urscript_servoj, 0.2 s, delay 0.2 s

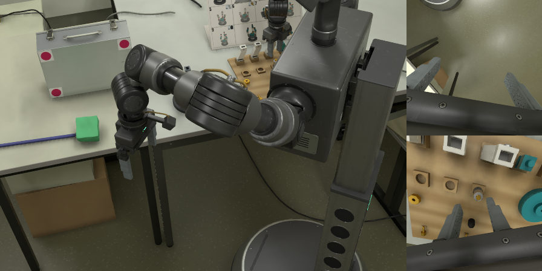R joints 85 80 -116 102 -59 -7 -47, 351 -560 100, 0 1 -100, -38 -93 0, 42. L joints -3 135 12 122 -67 40 137, 358 455 484, 0 0 -100, 0 100 0, 110. Torso joints 774. Base. Camera -198 1213 1494, 31 -63 -71, -91 -42 -3
servoj([1.4783, 1.3890, -2.0292, 1.7866, -1.0359, -0.1221, -0.8176]) # right
rq_move(159) # right
servoj([-0.0587, 2.3587, 0.2152, 2.1319, -1.1681, 0.7066, 2.3960]) # left
rq_move(0) # left
set_torso([0.774])
set_base([0.000, 0.000, 0.0000])

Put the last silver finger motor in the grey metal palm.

servoj([1.4462, 1.3921, -2.0401, 1.7615, -0.9911, -0.1221, -0.8592]) # right
servoj([-0.0587, 2.3591, 0.2158, 2.1328, -1.1679, 0.7062, 2.3971]) # left
set_base([0.000, 0.000, 0.0005])
